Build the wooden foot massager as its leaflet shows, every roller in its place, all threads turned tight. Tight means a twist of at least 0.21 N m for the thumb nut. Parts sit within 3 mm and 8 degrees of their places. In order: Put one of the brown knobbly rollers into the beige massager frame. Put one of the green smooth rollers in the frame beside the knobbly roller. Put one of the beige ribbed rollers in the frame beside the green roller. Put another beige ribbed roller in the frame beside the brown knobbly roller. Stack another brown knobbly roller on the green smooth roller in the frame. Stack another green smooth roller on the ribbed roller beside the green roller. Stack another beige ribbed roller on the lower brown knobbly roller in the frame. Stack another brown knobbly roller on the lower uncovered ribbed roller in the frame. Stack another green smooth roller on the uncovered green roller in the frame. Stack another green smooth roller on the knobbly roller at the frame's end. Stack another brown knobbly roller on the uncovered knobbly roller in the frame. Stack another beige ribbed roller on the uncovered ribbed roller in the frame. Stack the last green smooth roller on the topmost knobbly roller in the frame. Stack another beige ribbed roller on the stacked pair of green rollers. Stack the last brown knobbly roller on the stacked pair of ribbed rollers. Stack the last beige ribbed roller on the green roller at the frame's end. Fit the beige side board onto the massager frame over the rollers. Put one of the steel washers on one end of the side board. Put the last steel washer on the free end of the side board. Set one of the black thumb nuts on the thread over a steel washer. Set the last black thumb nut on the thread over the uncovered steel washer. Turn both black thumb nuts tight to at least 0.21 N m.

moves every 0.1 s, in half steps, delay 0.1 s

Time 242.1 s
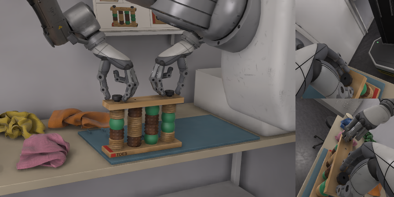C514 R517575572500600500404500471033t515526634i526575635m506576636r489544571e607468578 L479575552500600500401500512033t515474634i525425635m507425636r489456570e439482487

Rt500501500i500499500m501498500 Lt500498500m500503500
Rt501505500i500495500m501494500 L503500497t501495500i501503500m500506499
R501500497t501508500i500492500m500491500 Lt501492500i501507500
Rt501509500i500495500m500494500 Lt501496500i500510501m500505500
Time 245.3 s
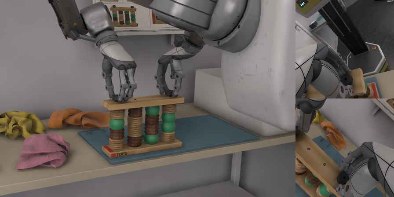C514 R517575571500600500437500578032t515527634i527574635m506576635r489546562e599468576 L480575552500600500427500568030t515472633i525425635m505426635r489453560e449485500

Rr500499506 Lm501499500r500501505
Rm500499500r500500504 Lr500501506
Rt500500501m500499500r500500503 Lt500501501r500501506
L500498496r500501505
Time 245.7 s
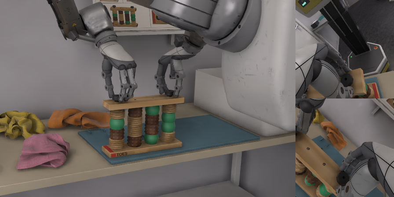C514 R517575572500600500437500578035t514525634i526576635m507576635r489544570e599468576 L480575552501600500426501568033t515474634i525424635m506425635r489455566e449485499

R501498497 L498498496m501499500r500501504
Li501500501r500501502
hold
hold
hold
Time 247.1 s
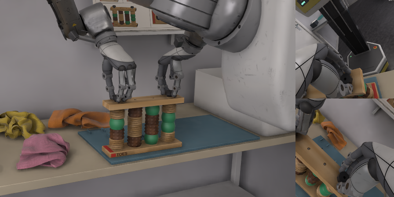C514 R517576571500600500437500578021t516532634i526569635m506570635r489543569e598469576 L480576552500600500426500568020t516468634i526432635m506430635r489457569e449485499

Rt503530489i498486496m500485494r500500497 L504498498500568500500t503473489r500500497
Rt502525491i498489497m499487495r500500497 L504498498500554500500t503471488i497514495r500500497
Rt502528490i498489496m499487495r500501497 L504498498500524500500t503467486i497516494m500516492r500500497
Rt502525491i498490497m499488496r500501497 Lt504464484i497519493m500518491r500499497
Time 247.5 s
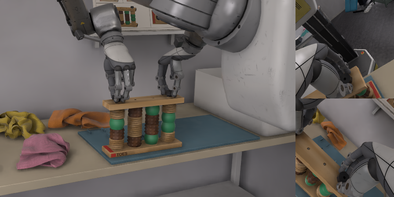C514 R517576571500600500437500578020t516532634i526568635m507570635r489544565e598469576 L479576552501600500451500587020t516467634i526432635m505430635r489456565e454485504

Rt502523492i498491497m500490496r500501497 Lt504462483i498520493m501519491r500499497
Rt501518494i499493498m500492497 L504496498501500502500t503471489i498515495m501514494
R502496499500498500500t500506499i500498500m500497499r500500501 L504496498501492502500t501490497i499505498m500505498r500501501
R502496499500494500500t500499500i501500500m500500499 L503496497500482500500t500500499i499499500m499500500r500501502
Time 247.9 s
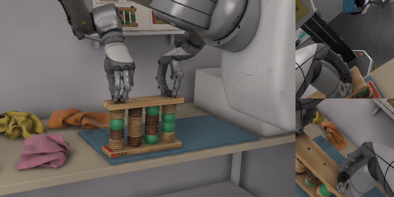C514 R517575571500600500437500578021t516532634i526568635m506570635r489545561e598469576 L479576552500600500452500588020t516467634i525432635m506430635r489456562e454485504

R501496497i500500499m500501500 L503496497500470500500t500501500i500499500m499500500
Ri500501500 L503496497500462500500i500499500m499500500e486500487
Rt500500499i499501500m500501500 L501496497500472500500t500499500i500499500m500499500
Rt500498500i499503500m500503500 Lt500501500i500497500m500497500
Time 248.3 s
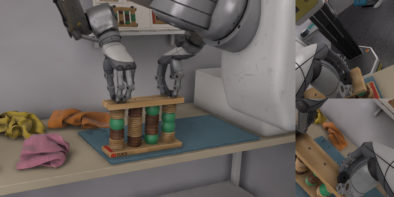C514 R517575571500600500435500576025t515530634i526569635m506572635r489545563e599468577 L480575552500600500436500577025t515470634i525430635m505429635r489456564e451485502

Rt499495500i500505500m500505500r500499503 Lt499505500i500495500m501495500r500500502
Rt499496500r500499505 Lt499505500r500500505
Rt500502500i500499500m501498500r500499508 Lt500498500i501502500m502503500r500500507
R502500499t501506500i500494500m501492500 Lt501495500i501504500m501505500
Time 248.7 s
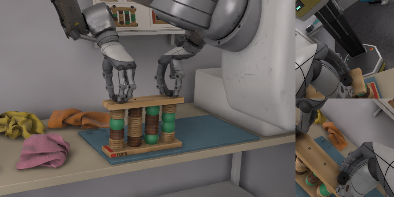C514 R517575571500600500435500576033t515526634i526574635m506576635r489544566e599468577 L480575552500600500432500574033t515474634i525425635m505424636r489457566e451484501

Ri500494500m500489500 L504500498i500505500m501505500
Rt501504500i500496500m500495500 Lt501496500i500505500m500505500
Rt500499500i500495500m500501499 Lt500495499i499502500m500503499
Rt501514496i499494498m500492496r500500499 Lt501484496i499506498m500508497r500500497
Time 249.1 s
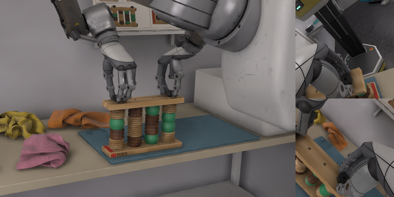C514 R517575572500600500435500576024t515530634i526569635m507570636r489543571e599469577 L480575552500600500432500574024t515470634i526430635m507429636r489457571e451485501

Rt503529489i498488495m499484493r500500497 Lt502474491i498511496m499512494
Rt503531488i497487495m499483493 Lt503473490i498512496m499513494r500500497
R501498497500506500500t503527490i498488496m499485494r500500497 L501498497t503473490i498513496m499514494r500500497
R501498497500538500500t502527490r500500497e460496489 Lt503471489i498514495m500515494r500500497
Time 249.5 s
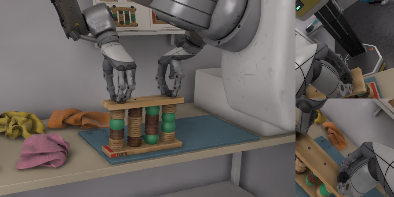C514 R517575571500600500435500576020t516532634i526567635m506569635r489543569e599469577 L480576552500600500432500574021t516468634i525431635m506430635r489456568e451485501

R501498497500568500500t503528490i498487496m500484494r500500497 Lt503468487i498516494m500516493r500500497
R501498497502554499500t503532487i497485495m500483493r500500497 Lt503466486i498517494m500517493r500499497
R501498497502524499500t504536485i496484494m499481492r500501497 Lt503468487i498515495m500516493r500499497
Rt504538483i496483493m499480491r500501497 Lt503470488i497514495m500515494r500499497
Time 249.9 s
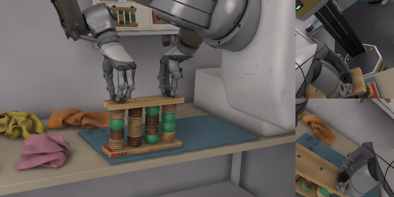C514 R517575571500600500462500593020t516532634i527567635m507570635r489543565e591468574 L480576552500600500432500574020t516467634i526432635m506430635r489456564e451485501

Rt504538483r500501497 Lt502472489i497513496m499514494
Rt503529488i497487495m499485493 Lt501479493i498510497m499511496r500499499
Rt501510497i498496499m499494498r500500501 Lt500493498i500504499m500504499r500500501
Rt500499500i499500500m499500500 L503496497t500501500i501500500m501500500
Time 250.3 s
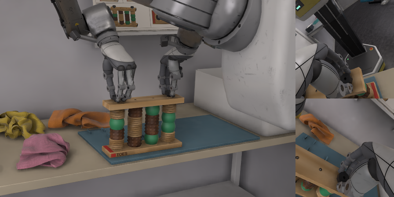C514 R517575571500600500464500593020t516532634i527567635m507569635r489545561e590468574 L480576552500600500432500574020t516467634i526431635m506430635r489455561e451485501

R502496499i500501500m500501500 Lm501499500
R502492499500502500500i500501500 L501492497i500499500
R502468499t500500499i500501500m500501500e505476491 L501466497t500499500i500499500m500499500
R504438500t500498500i500503500m500502500e515450483 L498436496t500502500i500497500m500497500
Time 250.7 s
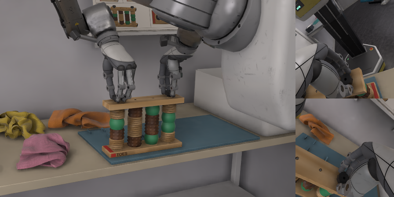C514 R517575571500600500464500593024t515529634i527569635m506571636r489544563e590468574 L480575552500600500432500574024t515470634i527431635m507428636r489455562e451484501

R514416503t499495500i499507500m500506500r500499503e533436482 L490416491t499506500i500493500m500494499r500501503
R527414508t499492500i499510500m500509499r500499505e547438482 L480414484t498509500i499490500m500491500r500501506
R532422515t499492500i499509500r500499506e554446484 L473422481500500500500t499508500i499492500m500493500r500501506
R530436515m500505500e550456485 L471436484i499495500r500500505
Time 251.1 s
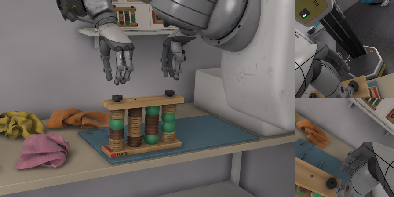C514 R519560573500600500465500594036t514525634i526576635m507577635r489543566e597456570 L477560551500600500432500574036t514475634i527423635m507422635r490456566e449475496

R519462509r500500503e529476492 L481462491
Ri500501500 Lr500500502
R503498501
R502500499
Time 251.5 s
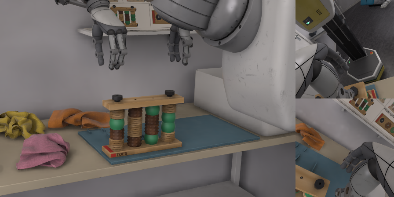C514 R524552575500600500464500593046t514520634i526581635m507582635r489543571e604449568 L473551549500600501432500574045t514480634i526419635m507418635r490456571e448470492

L503498497
hold
hold
R503498497
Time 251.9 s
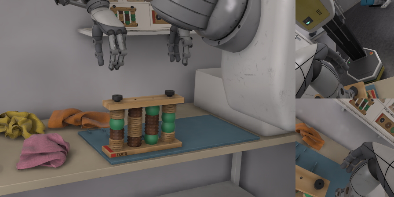C514 R524552575500600500465500594046t514520634i526581635m507582635r489543571e604449568 L473552549500600500432500574045t514480634i526419635m507418635r490456571e448470492

hold
hold
hold
hold
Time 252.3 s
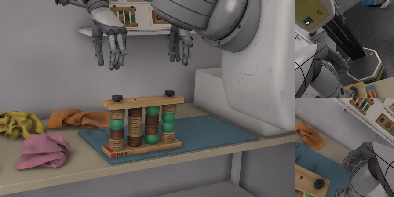C514 R524552575500600500465500594046t514520634i526581635m507582635r489543571e604449568 L473552549500600500432500574045t514480634i526419635m507418635r490456571e448470492

hold
hold
hold
hold
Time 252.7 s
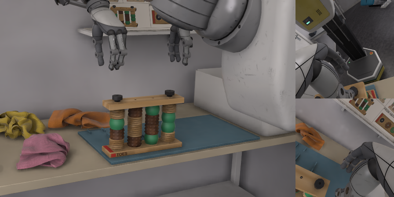C514 R524552575500600500465500594046t514520634i526581635m507582635r489543571e604449568 L473552549500600500432500574045t514480634i526419635m507418635r490456571e448470492

done
